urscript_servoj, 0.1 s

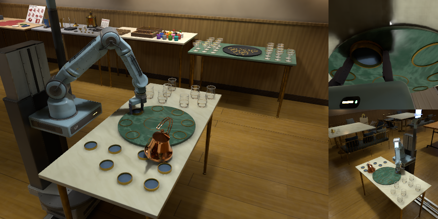R joints -30 45 13 113 -29 28 82, 425 299 34, 0 1 -100, 50 86 1, 72. Torso joints 484. Base. Camera 1137 -1025 827, -34 81 -47, 92 39 0
servoj([-0.5220, 0.7828, 0.2187, 1.9748, -0.5052, 0.4829, 1.4354])
rq_move(0)
set_torso([0.484])
set_base([0.000, 0.000, 0.0000])

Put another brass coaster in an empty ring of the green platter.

servoj([-0.5106, 0.7682, 0.2324, 1.9787, -0.5159, 0.4964, 1.4373])
